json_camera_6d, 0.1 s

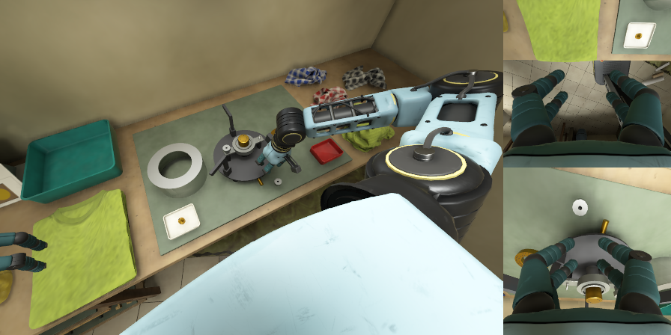R 67 -13 639, -12 38 92, -80 51 -32, 31, tips 18 -24 131, 19 23 131, -19 23 130, -19 -23 130. L -408 170 308, 2 50 86, 89 -41 22, 62, tips 19 39 131, 19 -39 131, -19 -39 131, -19 39 131. Base. Head -34 59. Camera 665, 0 -51 -86
{"right": {"position": [0.067, -0.013, 0.639], "rotation": [0.591, 0.769, -0.244, -0.797, 0.512, -0.319], "gripper": 0.031, "thumb": [0.018, -0.024, 0.131], "index": [0.019, 0.023, 0.131], "middle": [-0.019, 0.023, 0.130], "ring": [-0.019, -0.023, 0.130]}, "left": {"position": [-0.408, 0.170, 0.308], "rotation": [-0.461, -0.763, 0.454, 0.887, -0.408, 0.216], "gripper": 0.062, "thumb": [0.019, 0.039, 0.131], "index": [0.019, -0.039, 0.131], "middle": [-0.019, -0.039, 0.131], "ring": [-0.019, 0.039, 0.131]}, "base": [0.000, 0.000, 0.000], "head": [-0.591, 1.030]}

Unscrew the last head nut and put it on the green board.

{"right": {"position": [0.010, -0.057, 0.626], "rotation": [0.420, 0.856, -0.301, -0.904, 0.368, -0.216], "gripper": 0.023, "thumb": [0.018, -0.022, 0.131], "index": [0.019, 0.020, 0.130], "middle": [-0.019, 0.020, 0.130], "ring": [-0.019, -0.020, 0.130]}, "left": {"position": [-0.409, 0.169, 0.309], "rotation": [-0.461, -0.763, 0.454, 0.887, -0.408, 0.216], "gripper": 0.062, "thumb": [0.019, 0.039, 0.131], "index": [0.019, -0.038, 0.131], "middle": [-0.019, -0.038, 0.131], "ring": [-0.019, 0.039, 0.131]}, "base": [0.000, 0.000, 0.000], "head": [-0.591, 1.029]}
